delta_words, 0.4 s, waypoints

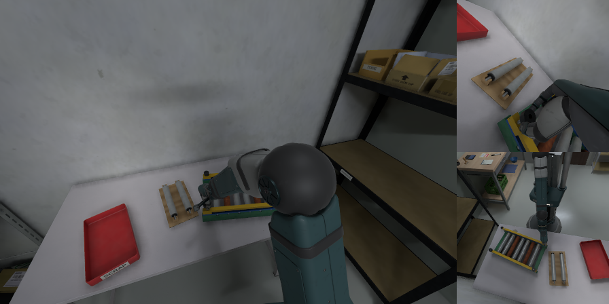R -95 639 485, 0 100 0, -48 0 88, 12, tips 16 28 124, 16 66 125, 7 44 64. Base. Head -5 37. Camera 760, 0 60 80, 100 0 0

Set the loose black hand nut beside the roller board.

R left 39 down 7 near 31 ccw 6 close 12t501518495i502482494m500501499 B500500500
